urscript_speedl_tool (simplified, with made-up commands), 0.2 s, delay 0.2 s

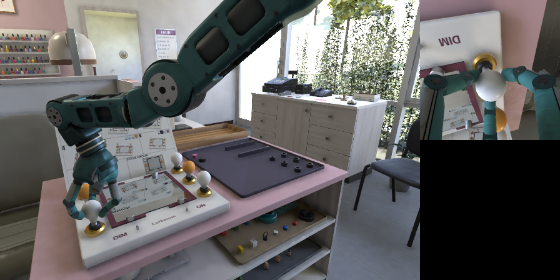R -294 333 505, -26 97 3, -96 -26 8, 37, tips 0 -25 152, 24 14 152, -24 14 152. Base. Camera 427, -1 30 95, 100 2 0

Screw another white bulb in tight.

speedl(in_tool([0.003, 0.000, 0.001, -0.01, -0.56, 2.04]), a=5)
rq_move(217)
set_thumb([0.000, 0.000, 0.000])
set_index([0.000, 0.000, 0.000])
set_middle([0.000, 0.000, 0.000])
set_base([0.000, 0.000, 0.00])
